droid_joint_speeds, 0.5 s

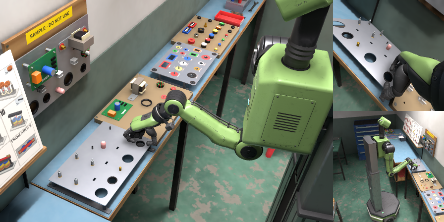R joints -4 -3 122 -82 -3, 445 -137 17, 0 2 -100, 100 3 0, 24, tips 16 18 106, 17 72 107, 6 43 73, -10 40 65. Torso joints 721. Base. Camera 240 863 1011, 10 -77 -63, -98 -19 8

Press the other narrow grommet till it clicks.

[0.02, 0.00, 0.01, -0.03, -0.04, 0.83, 0.002, 0.018, -0.002, 0.003, -0.016, 0.000, 0.000, 0.000, 0.004, 0.000, 0.000, 0.002, 0.000, 0.000, 0.000, 0.000]
